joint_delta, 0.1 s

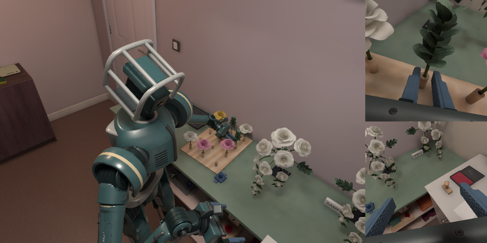R joints 24 48 -4 136 69 -75 6, 439 -176 412, 63 59 -51, 68 -73 0, 110. L joints -26 36 39 61 121 -58 -101, 302 606 65, 89 -19 -42, -21 -98 0, 20. Torso joints 484. Base. Camera 451 -627 1147, -31 73 -61, 92 40 2

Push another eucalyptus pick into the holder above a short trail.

L519502487494491509505500
